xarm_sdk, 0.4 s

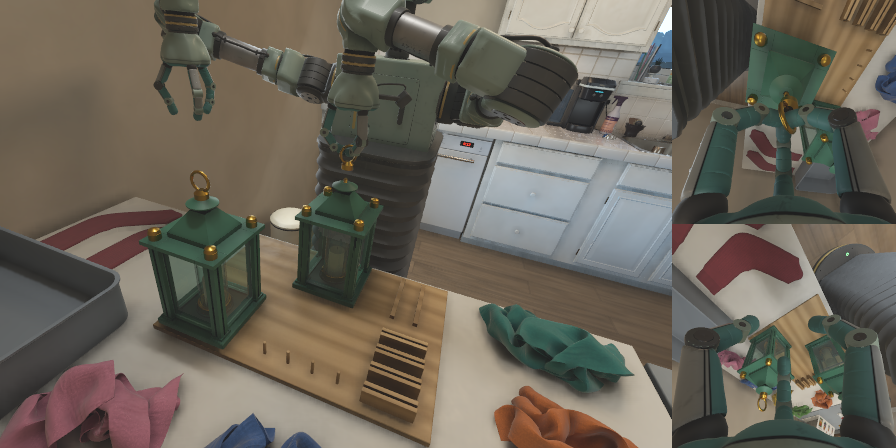R 368 -371 360, 0 0 -100, -43 90 0, 63, tips 0 -40 147, 34 20 147, -34 19 147. L 363 -1 330, 1 0 -100, 70 71 0, 0, tips 0 7 132, 7 -3 132, -5 -3 133. Base. Camera 963 186 530, -83 -27 -50, -36 93 9
right.set_servo_cartesian([367.7, -370.6, 360.0, 179.8, -0.1, -154.2])
right.set_gripper_position(377)
right.move_thumb(0.0, -40.0, 147.0)
right.move_index(33.9, 20.0, 146.9)
right.move_middle(-34.0, 19.4, 146.7)
left.set_servo_cartesian([362.5, -0.8, 330.0, 180.0, 0.4, 135.2])
left.set_gripper_position(0)
left.move_thumb(0.0, 6.9, 132.3)
left.move_index(6.8, -3.1, 132.0)
left.move_middle(-5.1, -3.3, 132.9)
base.move(0.0, 0.0, 0.0)

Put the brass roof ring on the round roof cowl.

right.set_servo_cartesian([367.9, -370.4, 359.9, 179.8, -0.1, -154.2])
right.set_gripper_position(379)
right.move_index(33.9, 20.2, 146.9)
right.move_middle(-34.1, 19.5, 146.7)
left.set_servo_cartesian([361.0, -2.9, 310.0, 180.2, -0.2, 135.2])
left.move_thumb(0.0, 0.4, 128.4)
left.move_index(-1.4, 1.4, 126.1)
left.move_middle(4.3, 2.5, 126.0)
base.move(0.0, 0.1, 0.0)
